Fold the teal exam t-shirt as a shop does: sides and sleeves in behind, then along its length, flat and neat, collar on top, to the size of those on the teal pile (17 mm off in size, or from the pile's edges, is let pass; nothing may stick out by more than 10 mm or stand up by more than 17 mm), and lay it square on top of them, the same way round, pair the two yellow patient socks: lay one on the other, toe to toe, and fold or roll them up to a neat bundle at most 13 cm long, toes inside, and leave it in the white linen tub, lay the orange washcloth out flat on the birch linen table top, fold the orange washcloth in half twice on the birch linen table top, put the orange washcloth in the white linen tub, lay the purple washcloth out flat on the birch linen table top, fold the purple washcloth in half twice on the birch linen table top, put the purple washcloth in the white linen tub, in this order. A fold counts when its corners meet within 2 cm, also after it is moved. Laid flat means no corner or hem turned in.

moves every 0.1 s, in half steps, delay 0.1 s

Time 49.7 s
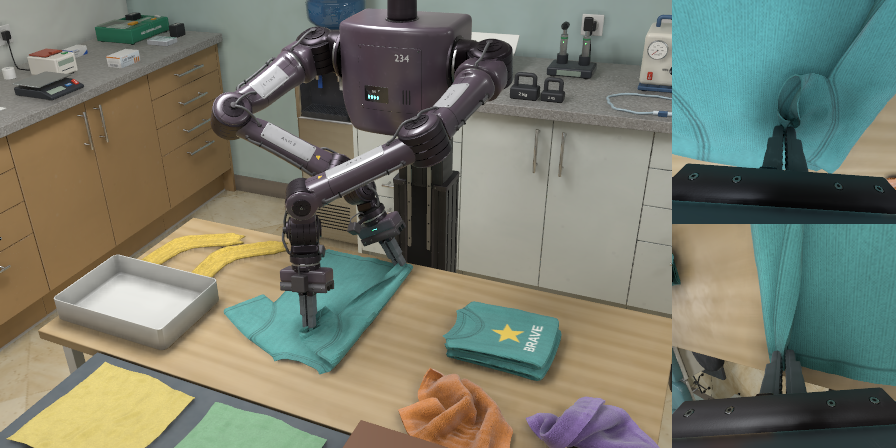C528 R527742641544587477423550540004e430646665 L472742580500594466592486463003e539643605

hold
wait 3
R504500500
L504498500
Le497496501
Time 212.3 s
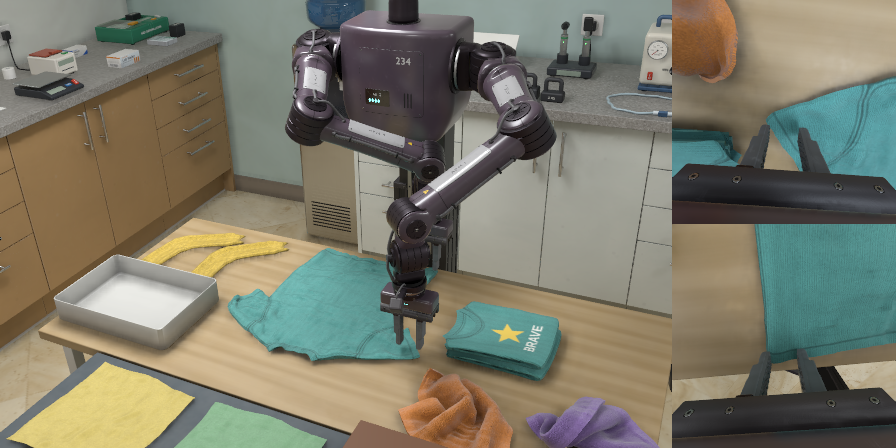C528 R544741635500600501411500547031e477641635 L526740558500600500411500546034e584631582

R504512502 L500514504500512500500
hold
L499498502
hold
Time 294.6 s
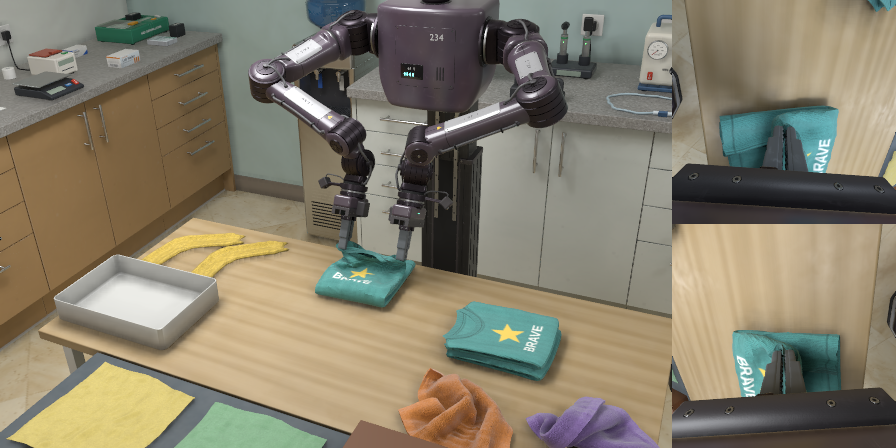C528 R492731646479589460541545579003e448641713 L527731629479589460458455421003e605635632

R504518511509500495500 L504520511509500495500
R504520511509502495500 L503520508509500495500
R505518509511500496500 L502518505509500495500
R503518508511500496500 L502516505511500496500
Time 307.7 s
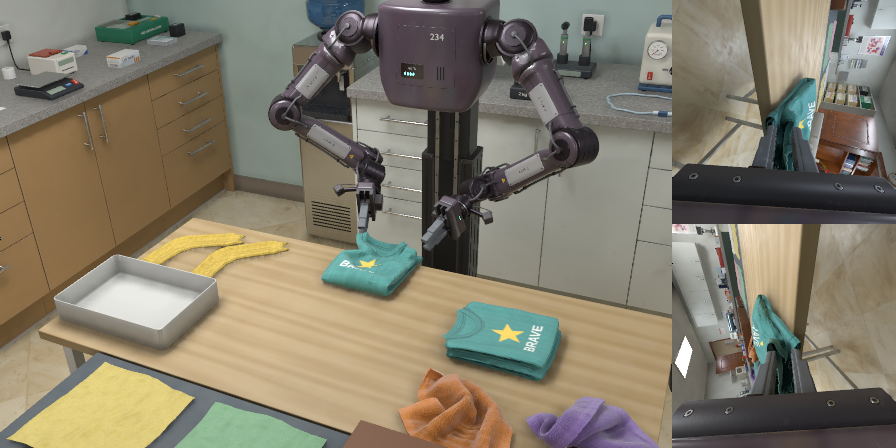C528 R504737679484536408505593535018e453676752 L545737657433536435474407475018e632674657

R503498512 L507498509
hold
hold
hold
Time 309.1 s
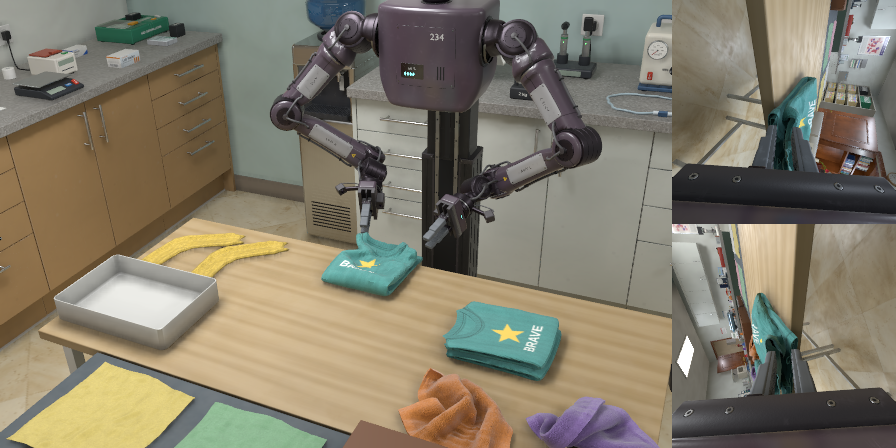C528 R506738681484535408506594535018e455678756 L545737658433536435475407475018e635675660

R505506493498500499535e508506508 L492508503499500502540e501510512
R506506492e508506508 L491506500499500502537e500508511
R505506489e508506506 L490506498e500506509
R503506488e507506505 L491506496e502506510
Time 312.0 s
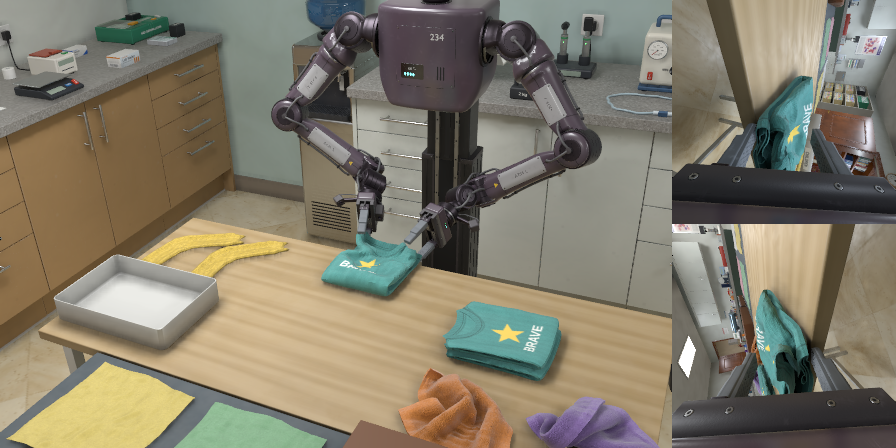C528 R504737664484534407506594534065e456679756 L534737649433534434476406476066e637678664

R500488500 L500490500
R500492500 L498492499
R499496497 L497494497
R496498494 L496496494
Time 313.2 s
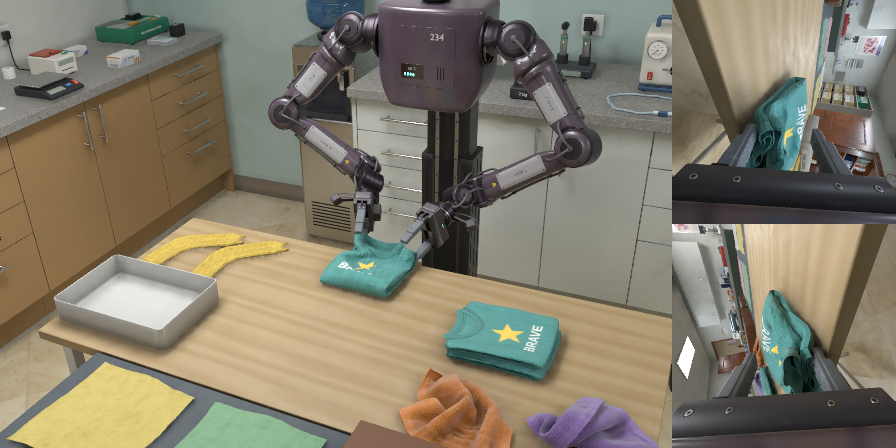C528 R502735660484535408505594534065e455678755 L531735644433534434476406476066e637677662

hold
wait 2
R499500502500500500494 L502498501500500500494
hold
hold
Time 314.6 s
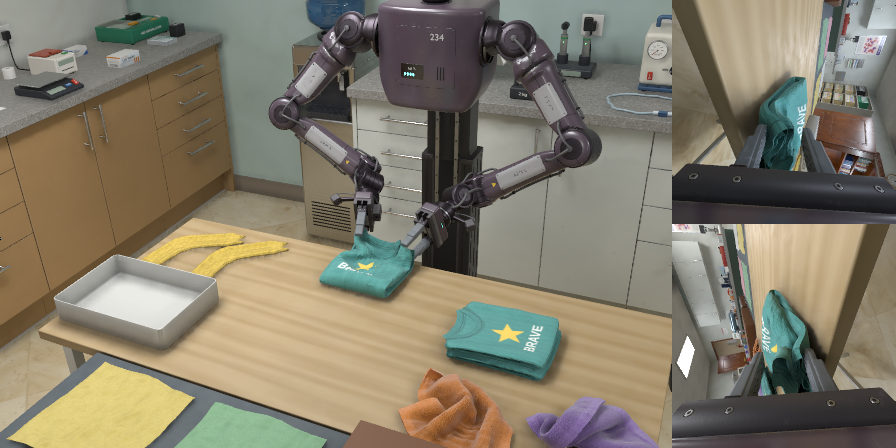C528 R502735660484534407505594534047e455678755 L531735644433534434475406476042e637677662

R500498500498500499494
L499498502500500500494
R501500503500500500494
R501500503 L502498501500500500494
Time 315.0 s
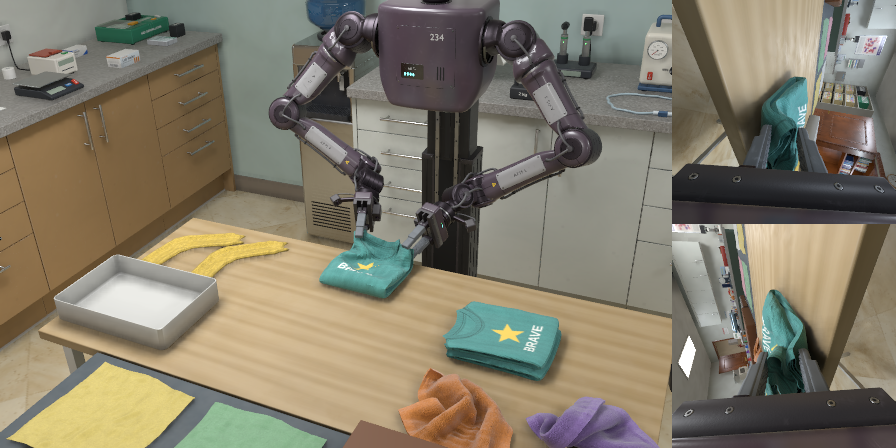C528 R502735659484534407505594533035e455678755 L531735644433535434475406476030e637677662

R501498503500500500494
L501498503500500500494
R499498502500500500494
L499500502499500502494
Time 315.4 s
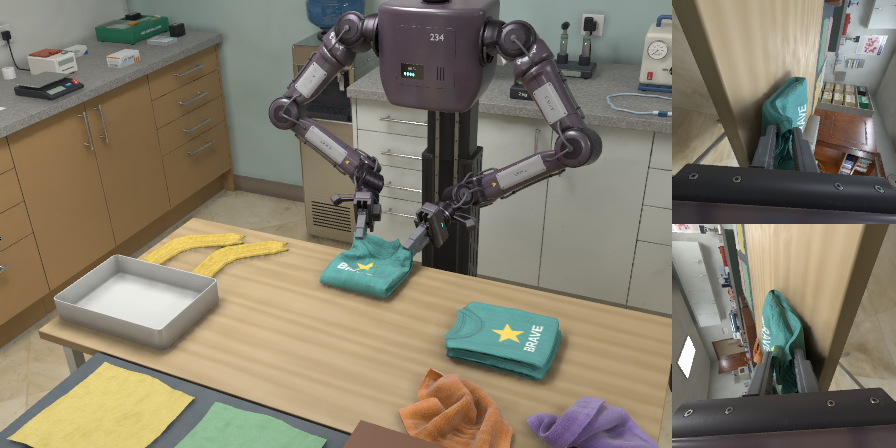C528 R502735660484534407505594534024e455678755 L531735644433535434475406476019e637676662

R502500501500500500494
R502500501 L502498501500500500496
R502498501500500500496 L502498501
L502500501500500500497
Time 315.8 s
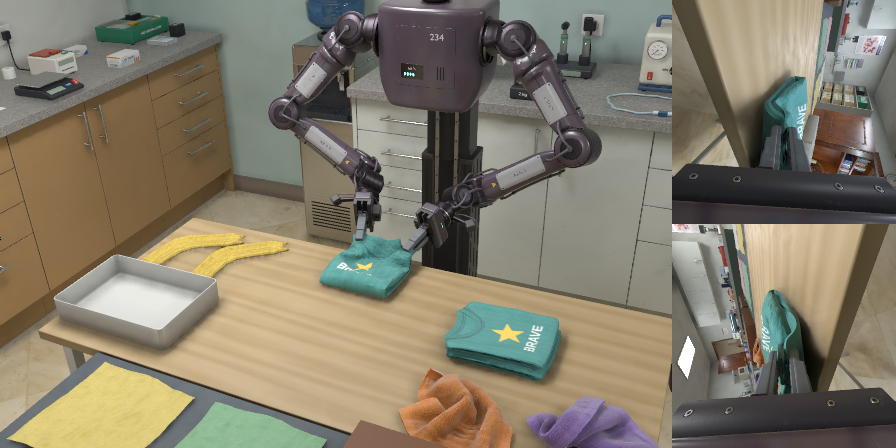C528 R502735659484534407505594534012e455678755 L531735644433534434476406476008e637677662

R501498503500500500497
L501498503
hold
R499500502 L499500502
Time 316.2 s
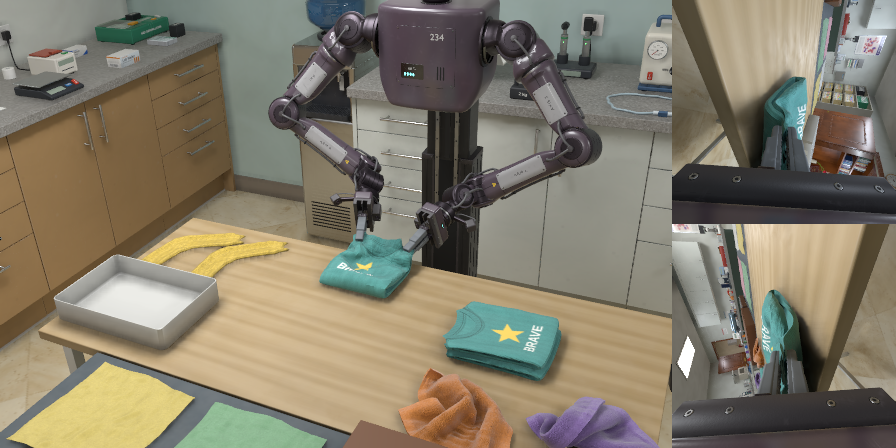C528 R502735659484534407505594534007e455678755 L531735644433534434476406476006e637676662

R500504500 L499504502
R500508500 L500508500
R502508501 L500508500
R500510500 L500508500
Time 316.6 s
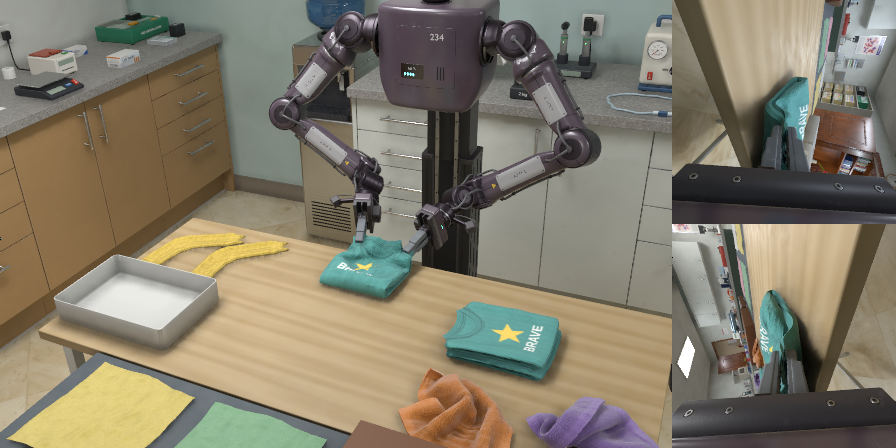C528 R502736659484534407506594534007e455678755 L531736644433534434476406476006e637677663

R500510500 L500508500
R500508500 L500510500e491500496
R500508500 L500510500
R500508500 L500508500
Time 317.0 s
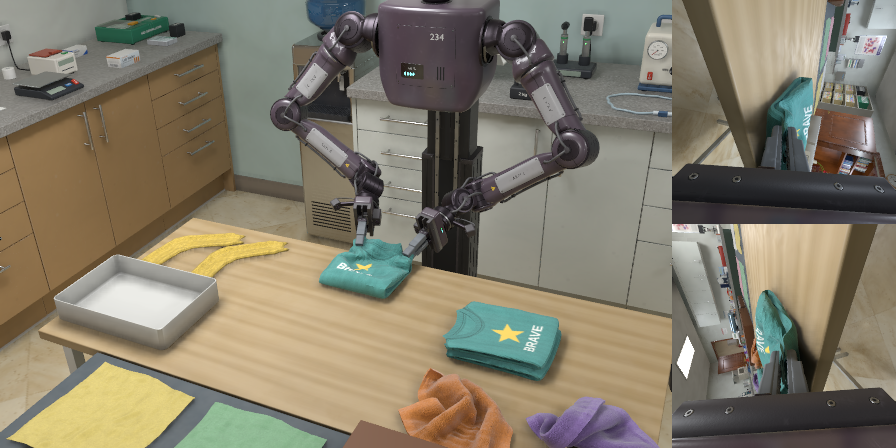C528 R502738659484534407505594534007e456679755 L531739644433534434476406476006e636677663

R500504500
hold
hold
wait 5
R499490502503500499500 L500490500503500497500
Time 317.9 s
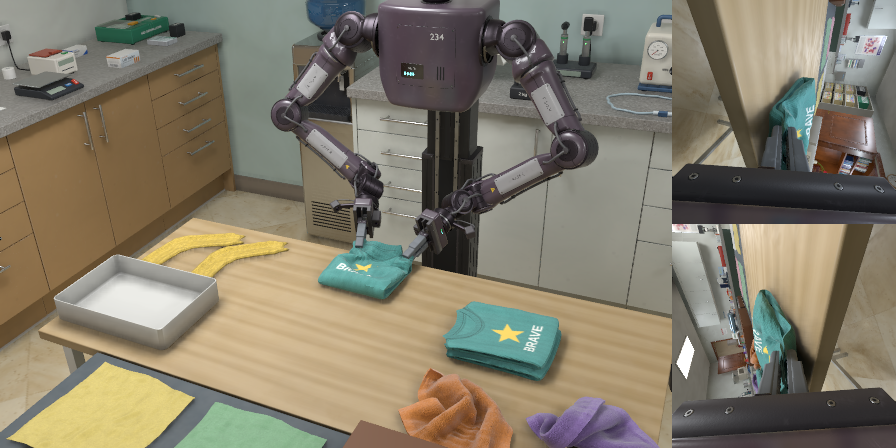C528 R502739659484534407505594534007e456679754 L531739644433534434476406476006e635678663

R499480502506500496500 L500480500506500496500
R500474500509500495500 L500474500509500495500
R500472500511500496500e476476496 L501472498511500496500
R498468499511498496500 L501468498511500494500
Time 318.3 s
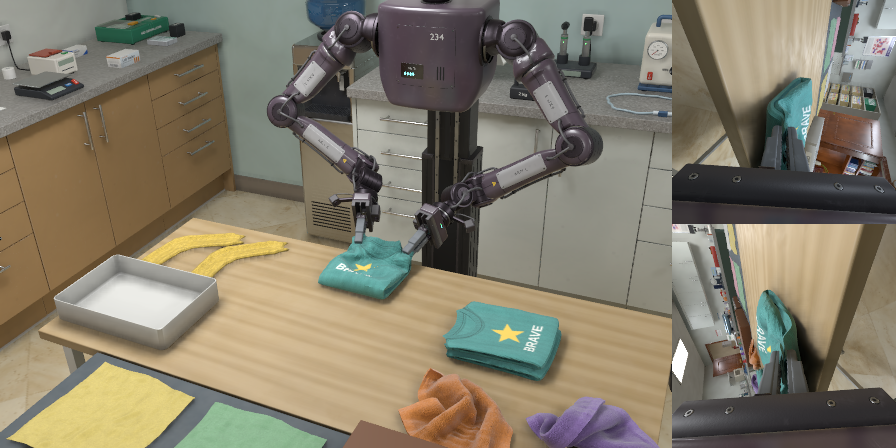C528 R501735659485540409508592539007e454677755 L531735643434539436473408471006e637675661

R497466497511500494500 L499466497511500494500
R497464497514500493500 L498464495514500493500
R497462497515500491500 L498464495515500491500
R496462494515500491500 L496460494517500492500
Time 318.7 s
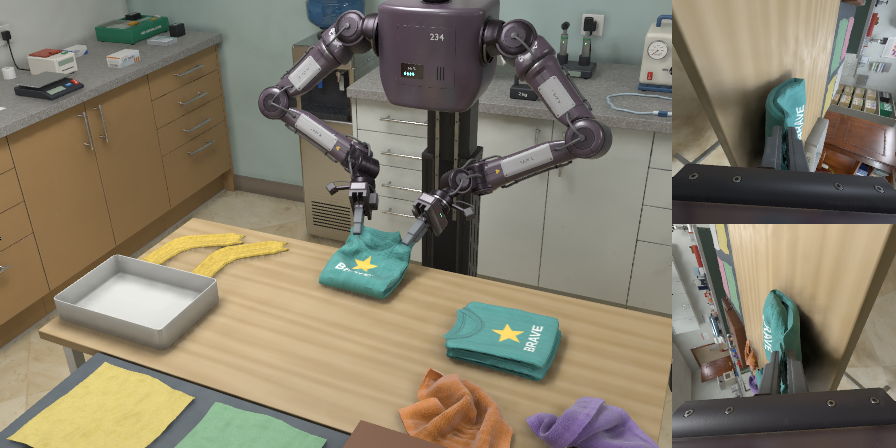C528 R501728658487549414512587547007e448671755 L530728642436549440468413463006e641669658

R496462489517500492500 L495460491517500492500
R495460487517500490500 L494460489517500492500
R494458484517498490500 L492460488519500491500
R493462486517498492500 L490462487517502490500
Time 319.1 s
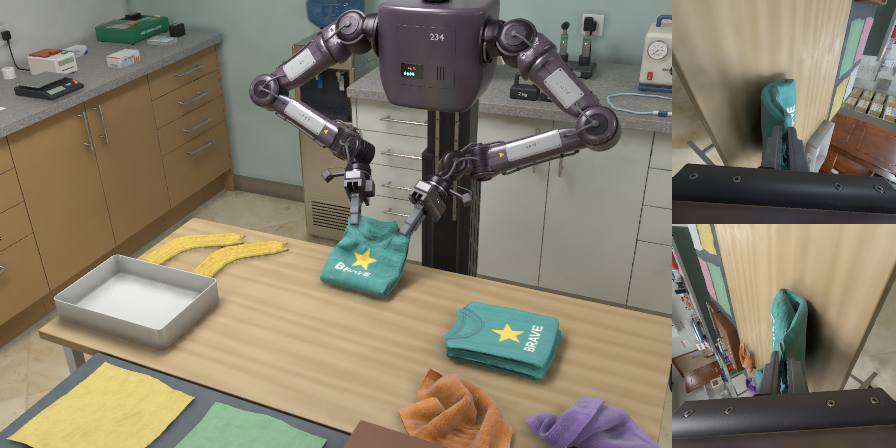C528 R499719655491560420518580558007e443663757 L529719639440560447463420452006e645662654

R493466486517500492500 L491466485517502492500
R494468484517500492500 L492468483517500492500e486488483
R490468483517498492500 L491466481517500492500
R487468479517500492500 L490468478516500489500
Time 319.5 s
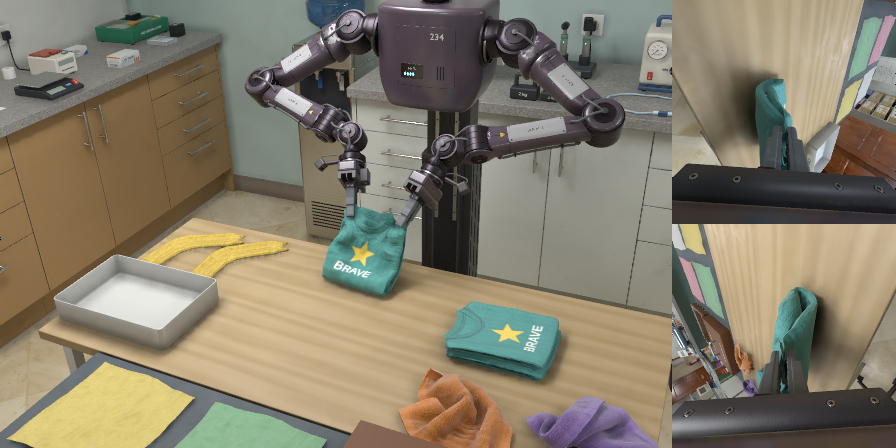C528 R497711650495569428522571566007e440659756 L526711635443569455459429443006e646657651

R486470477517500492500 L489472476516500489500
R486472477517500492500 L490474474515500491500
R486474477518500495500 L489474476515500491500
R486476477516500494500 L489476476515500491500
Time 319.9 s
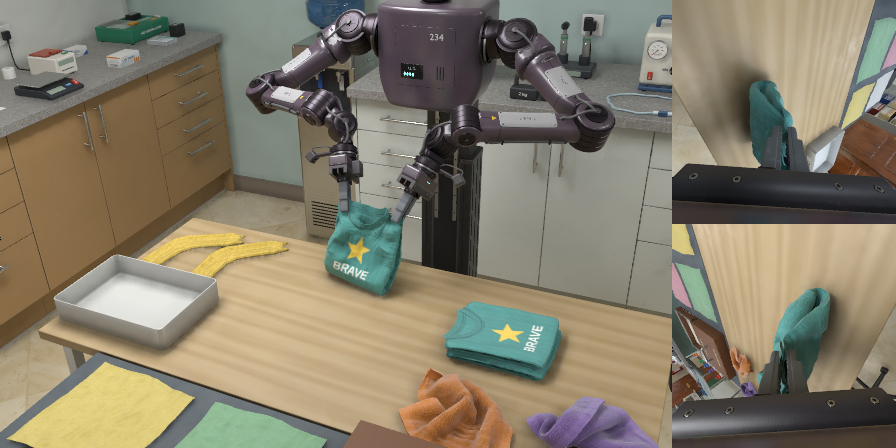C528 R494705645499576435526563573007e442660747 L524705630447576462455437437006e637657646

R486480477513500495500 L487478475512500492500
R486482477511500496500 L487480475509500495500
R487482475511500496500 L487482475509500495500
R489484476508500497500 L488484477509500495500
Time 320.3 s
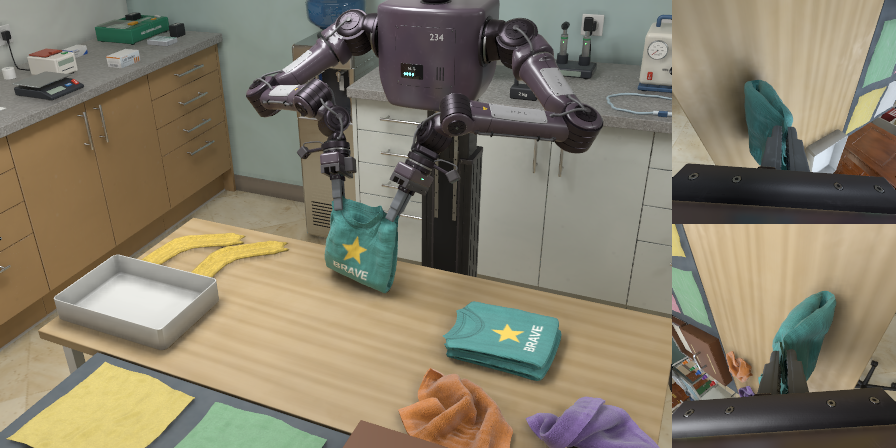C528 R490700638503582443529554579007e443659737 L520700623452582470452446431006e628655642

R488486477506500496500e500478470 L488488477506500496500
R489490480506500496500e496472474 L489490480505500498500
R490490483505500498500e498474475 L490490483505500498500
R496492489e502486481 L496492489
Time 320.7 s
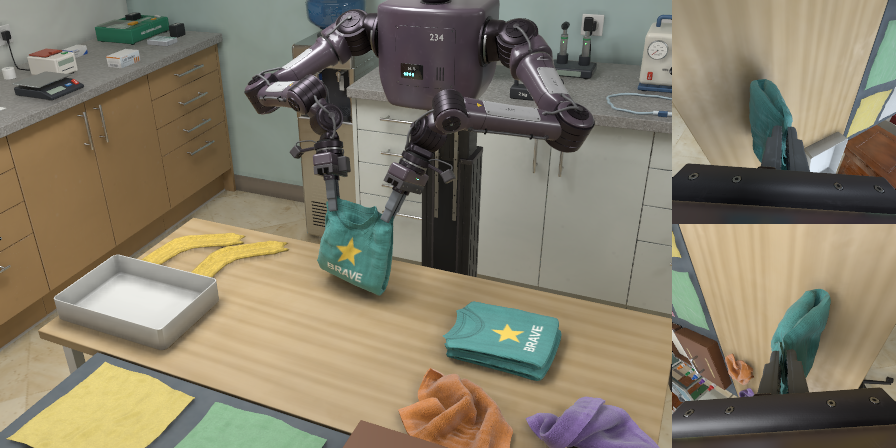C528 R488698633505585447530549582007e444655730 L517698617454585474451451428006e622653639

R499496497503500499500e500494491
hold
R501498503500500500500 L501498503
R501498503
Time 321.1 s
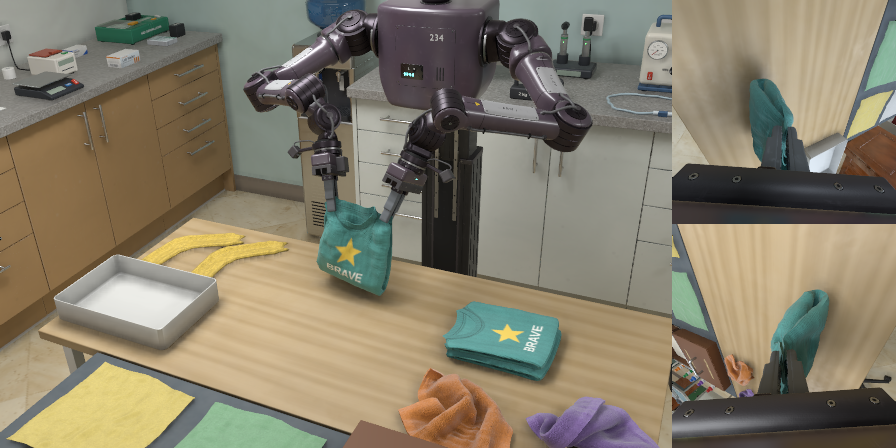C528 R487697632505585448530548582007e443652728 L517697616454585474451452428006e621653638

hold
hold
hold
hold
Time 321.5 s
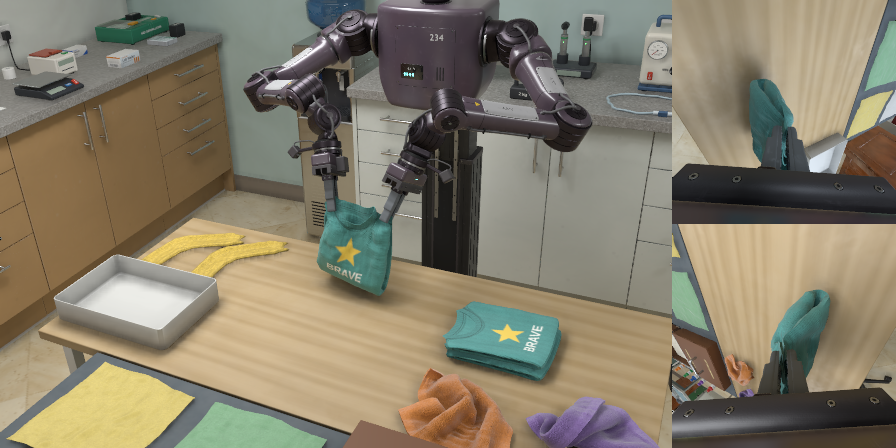C528 R487697632505585448530548582007e443652728 L517697616454585474451452428006e621653638

hold
hold
hold
hold
R501496503 L501496503
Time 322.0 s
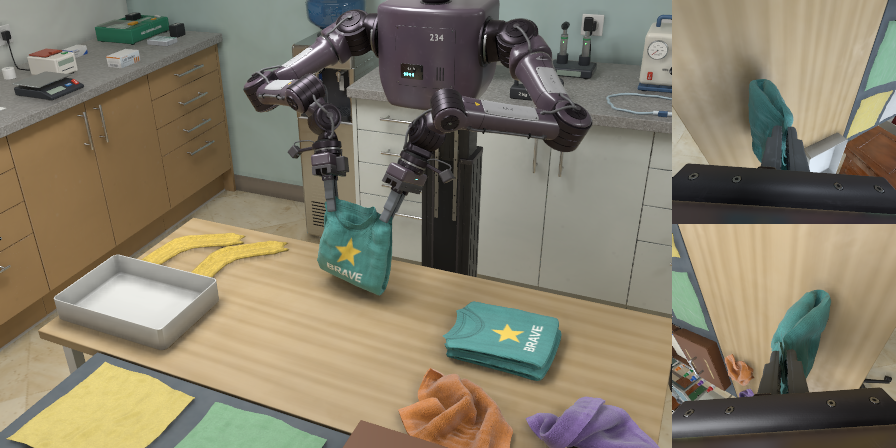C528 R487697632505585448530548582007e443652728 L517697616454585474451452428006e621653638

R501486503e502488496 L501486503e496484498
R501468503e502472496 L501470503e496468498
R501454503e502460496 L501456503e495458498
R503448503e502456495 L503448503e493456497
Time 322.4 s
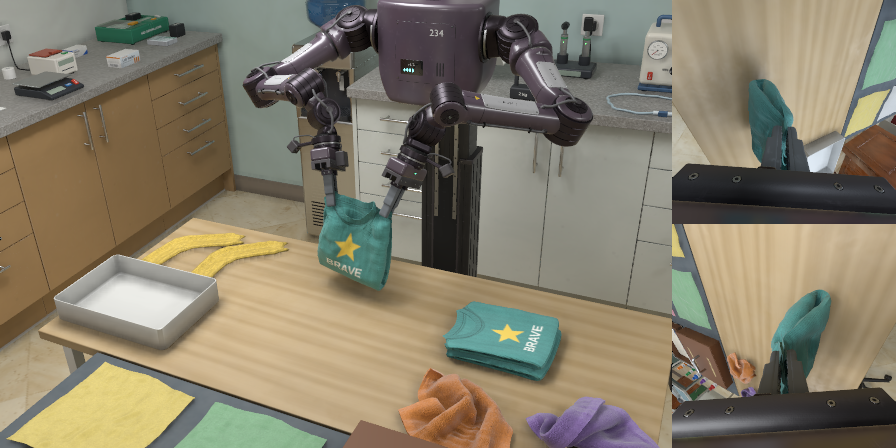C528 R487692632505585448530548582007e443649728 L517693616454585474451452428006e621649638

R501450503e502456495 L501448503e493456497
R502458501e502460496 L501456503e494460499
R502462501e502462496 L502462501e496462500
R501472503e502466501 L502472501e499466502
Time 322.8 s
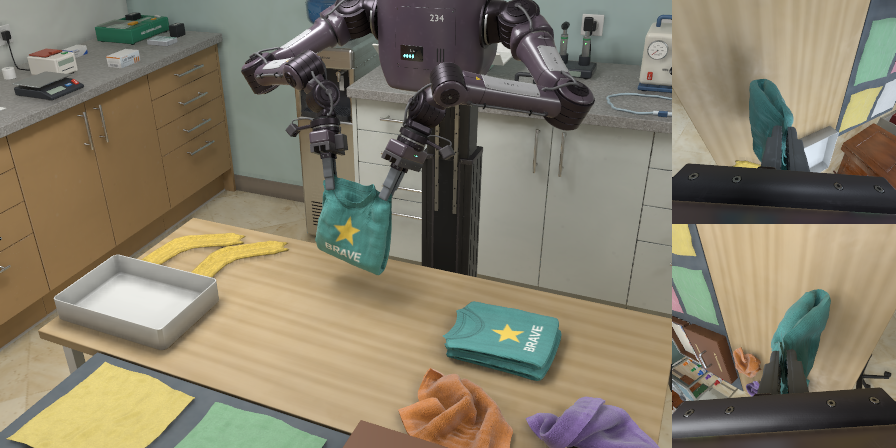C528 R487682632505585448530548582007e443640728 L517682616454585474450452428006e620640638

R501486503e502480501 L502486501e499478502
hold
hold
L501498503
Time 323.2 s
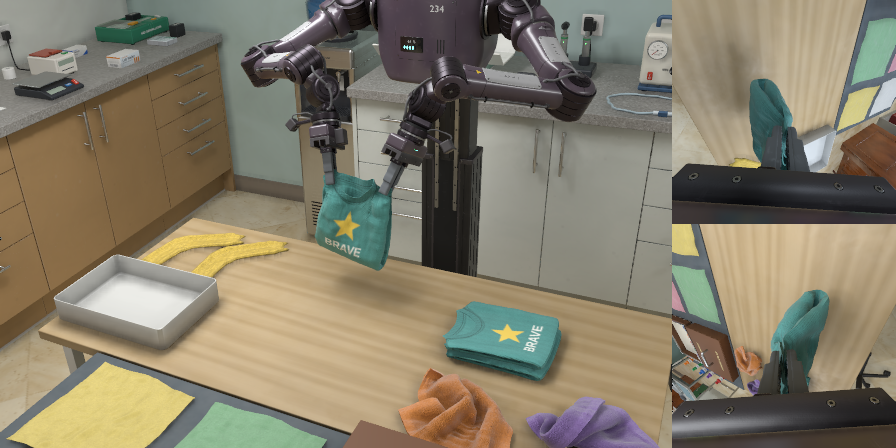C528 R487680632505585448530548582007e443635728 L517680616454585474451452428006e621635638

hold
hold
B501499502
B503498508
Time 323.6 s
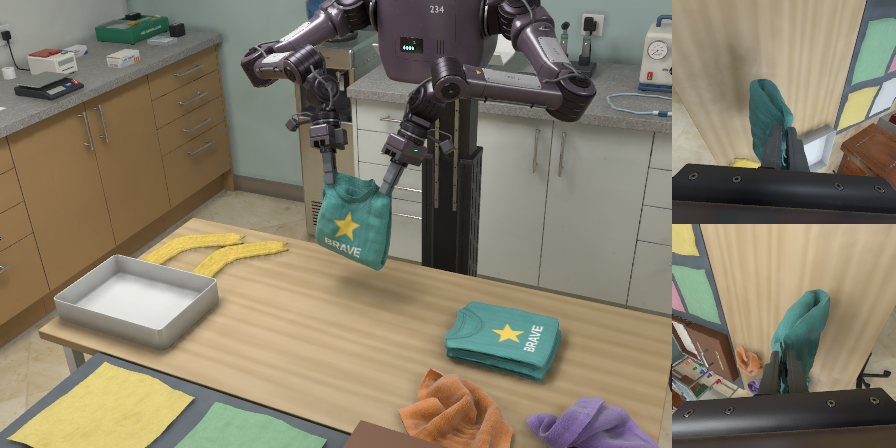C528 R487680632505585448530548582007e443635728 L517680616454585474451452428006e621635638

B506495518
B510492529
B515489538
B518487546
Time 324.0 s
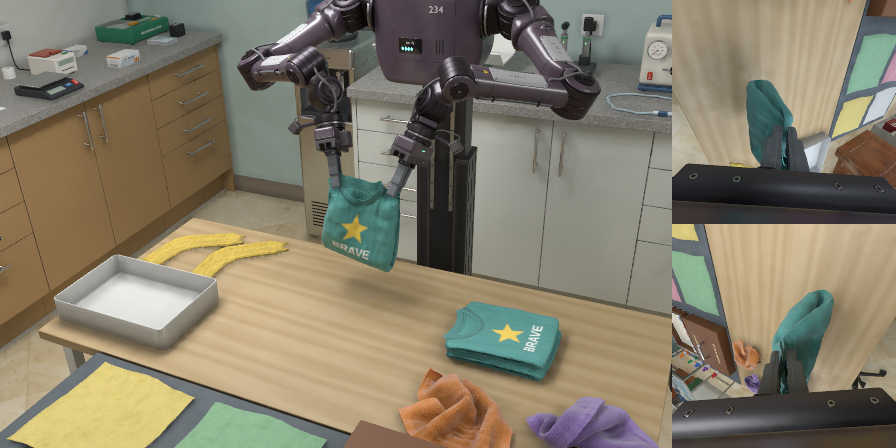C528 R491680625509585448525548584007e442635720 L522680612456585471455452425006e624635640

B521486554
B523484562
B525483567
B527481572
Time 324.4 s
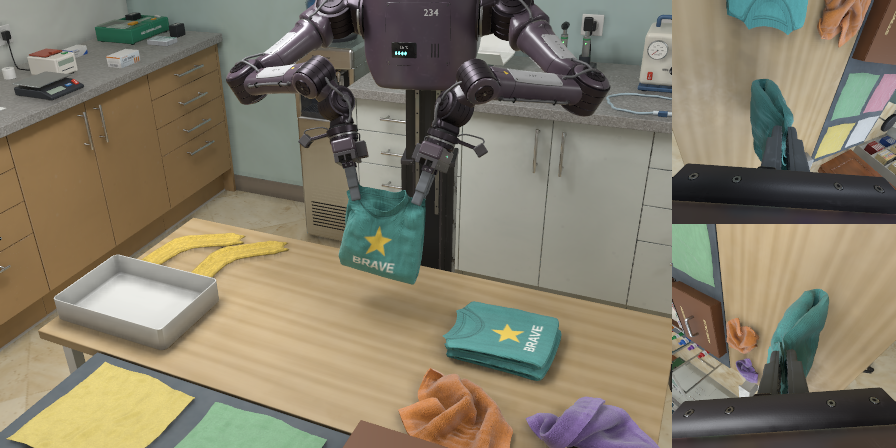C528 R503680608518585451510548587007e438635695 L536680600462585464469452418006e631635645

B529481576
B530480578
B530480578
R501498503 B530480578
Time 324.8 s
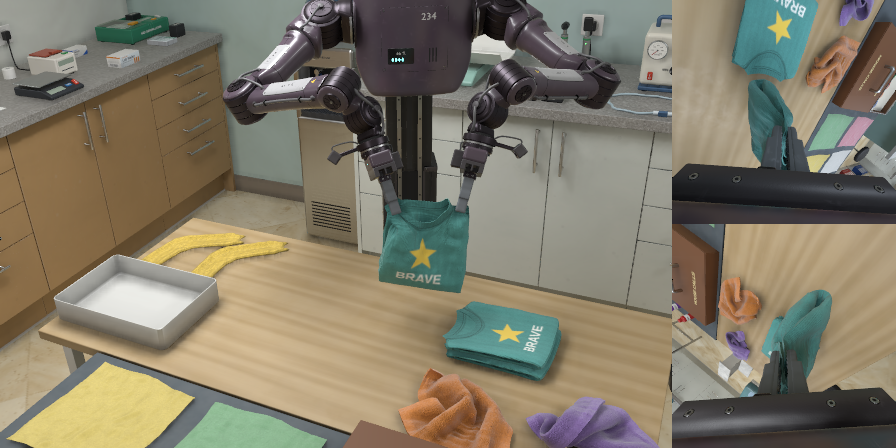C528 R524680589529585456489548587007e441635659 L558680589471585456489452413006e639635655

B529481577
B528481573
B526482569
B524483563
